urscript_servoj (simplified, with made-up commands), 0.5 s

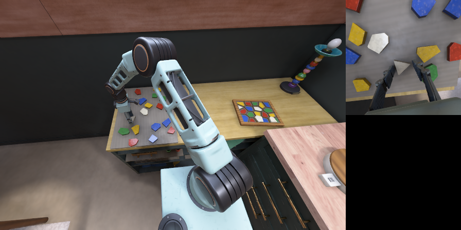R joints -25 56 21 83 -25 46 -42, 478 361 864, 0 0 -100, -99 -13 0, 61. Torso joints 414. Base. Head -6 54. Camera -7 128 1540, 58 -6 -81, -10 -100 0
servoj([-0.4370, 0.9742, 0.3742, 1.4486, -0.4369, 0.8007, -0.7301])
rq_move(143)
set_torso([0.414])
set_base([0.000, 0.000, 0.0000])
set_head([-0.0994, 0.9488])

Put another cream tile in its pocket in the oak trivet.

servoj([-0.4383, 0.9787, 0.3722, 1.4480, -0.4386, 0.7950, -0.7286])
rq_move(181)
set_head([-0.1006, 0.9461])
